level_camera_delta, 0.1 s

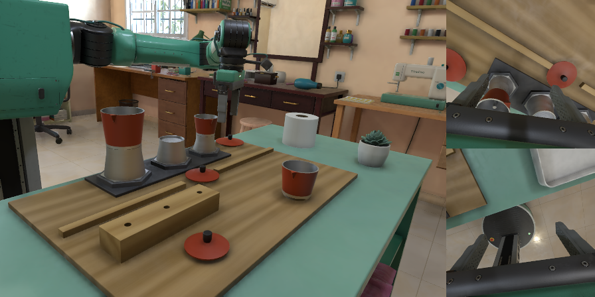R -520 70 498, 0 100 -1, -74 0 -67, 110. L 25 178 864, -1 100 0, -32 0 -95, 100. Base. Camera 337, 2 31 95, 100 -6 0

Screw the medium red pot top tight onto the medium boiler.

R500500500 L535505463500484499500 B500500500
